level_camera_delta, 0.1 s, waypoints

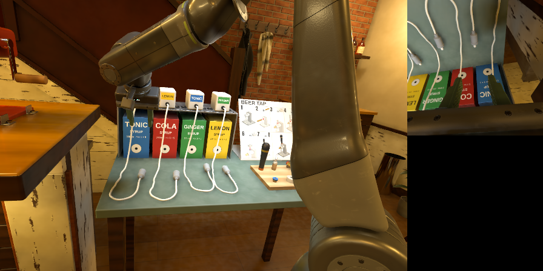R -172 189 632, -6 87 49, -99 0 -11, 44. Base. Camera 411, 3 32 95, 99 -11 0

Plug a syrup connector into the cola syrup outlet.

R500525499 B500500500
